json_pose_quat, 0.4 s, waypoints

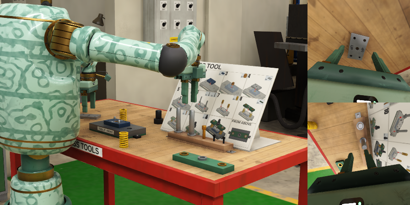R 479 -249 157, -2 0 -100, 96 26 -2, 34. L 322 315 47, -1 0 -100, -66 -75 0, 84. Base. Camera -397 -1616 439, 47 87 -18, 88 -47 0
{"right": {"position": [0.479, -0.249, 0.157], "rotation": [0.007, -0.607, -0.795, 0.004], "gripper": 0.034}, "left": {"position": [0.322, 0.315, 0.047], "rotation": [0.002, 0.936, -0.353, -0.002], "gripper": 0.084}, "base": [0.000, 0.000, 0.000]}

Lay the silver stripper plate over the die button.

{"left": {"position": [0.323, 0.321, 0.014], "rotation": [0.001, 0.934, -0.357, -0.003]}}
